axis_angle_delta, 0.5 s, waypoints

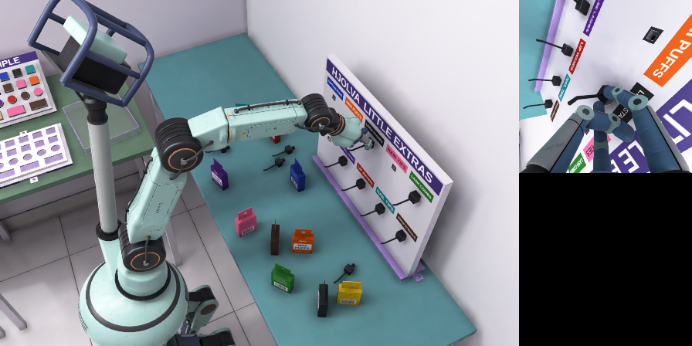R 634 -51 1182, 68 0 -73, 73 0 68, 23, tips 0 28 103, 14 -3 148, -16 -4 149. Base. Camera -35 -839 2231, 26 59 -76, 91 -42 -2

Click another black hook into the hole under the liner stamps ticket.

position: 0.8 0.1 0.1; rotation: -0.13 0.99 -0.03 0.2; gripper: 1.1; thumb: 0.0 0.0 0.0; index: -1.4 0.4 -0.3; middle: 1.3 0.7 -0.2
base: 0.0 0.0 0.0
